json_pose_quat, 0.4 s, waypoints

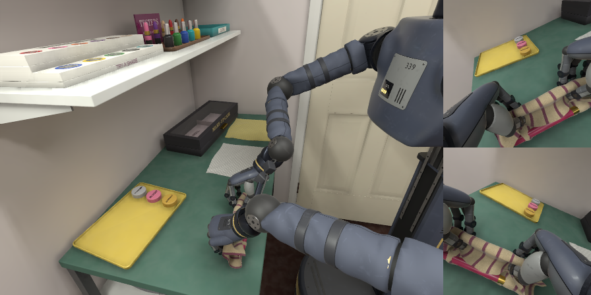R 532 83 495, 9 28 -96, 97 -24 3, 6, tips 17 34 124, 22 53 126, 4 57 123, -13 56 121, -28 51 110. L 558 197 493, -11 -27 -96, -97 23 4, 2, tips 16 -35 124, 21 -51 126, 4 -54 124, -13 -47 122, -28 -49 110. Base. Camera 524 623 1021, 8 -86 -50, -100 -6 -6
{"right": {"position": [0.532, 0.083, 0.495], "rotation": [0.082, -0.777, -0.612, -0.125], "gripper": 0.006, "thumb": [0.017, 0.034, 0.124], "index": [0.022, 0.053, 0.126], "middle": [0.004, 0.057, 0.123], "ring": [-0.013, 0.056, 0.121], "little": [-0.028, 0.051, 0.110]}, "left": {"position": [0.558, 0.197, 0.493], "rotation": [0.128, 0.615, -0.775, 0.075], "gripper": 0.002, "thumb": [0.016, -0.035, 0.124], "index": [0.021, -0.051, 0.126], "middle": [0.004, -0.054, 0.124], "ring": [-0.013, -0.047, 0.122], "little": [-0.028, -0.049, 0.110]}, "base": [0.000, 0.000, 0.000]}

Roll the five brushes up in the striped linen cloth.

{"right": {"position": [0.535, 0.082, 0.510], "rotation": [0.039, -0.768, -0.619, -0.159], "gripper": 0.000, "thumb": [0.017, 0.049, 0.119], "index": [0.020, 0.039, 0.121], "middle": [0.004, 0.057, 0.124], "ring": [-0.013, 0.055, 0.120]}, "left": {"position": [0.562, 0.195, 0.506], "rotation": [0.091, 0.608, -0.779, 0.122], "gripper": 0.000, "thumb": [0.017, -0.052, 0.118], "index": [0.020, -0.039, 0.121], "middle": [0.004, -0.052, 0.123], "ring": [-0.013, -0.048, 0.121], "little": [-0.027, -0.049, 0.110]}}
